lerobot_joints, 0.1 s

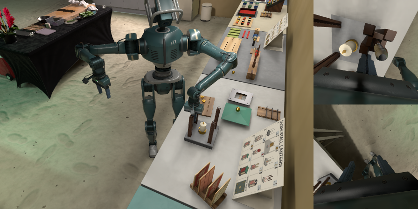R joints 116 75 -103 107 -80 100 -104, 400 -388 324, -1 0 -100, -70 -71 0, 66. L joints 92 31 -112 94 86 -72 34, 481 149 127, 4 7 -100, -50 -86 -8, 4. Torso joints 485. Base. Camera 1396 -125 1086, -75 3 -66, 8 100 -4
{"right_j1.pos": 116.1, "right_j2.pos": 75.4, "right_j3.pos": -103.3, "right_j4.pos": 106.5, "right_j5.pos": -80.0, "right_j6.pos": 99.8, "right_j7.pos": -104.4, "right_grip.pos": 60, "left_j1.pos": 91.8, "left_j2.pos": 31.1, "left_j3.pos": -111.8, "left_j4.pos": 94.0, "left_j5.pos": 85.8, "left_j6.pos": -71.7, "left_j7.pos": 34.2, "left_grip.pos": 3, "t1.pos": 485.0, "forward.pos": 0.0, "left.pos": 0.0, "turn_left.pos": 0.0}

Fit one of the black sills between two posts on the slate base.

{"right_j1.pos": 116.2, "right_j2.pos": 75.4, "right_j3.pos": -103.3, "right_j4.pos": 106.5, "right_j5.pos": -80.0, "right_j6.pos": 99.8, "right_j7.pos": -104.3, "right_grip.pos": 60, "left_j1.pos": 87.3, "left_j2.pos": 29.1, "left_j3.pos": -113.9, "left_j4.pos": 90.6, "left_j5.pos": 82.0, "left_j6.pos": -67.7, "left_j7.pos": 34.9, "left_grip.pos": 0, "t1.pos": 484.9, "forward.pos": 0.1, "left.pos": -0.1, "turn_left.pos": 0.0}
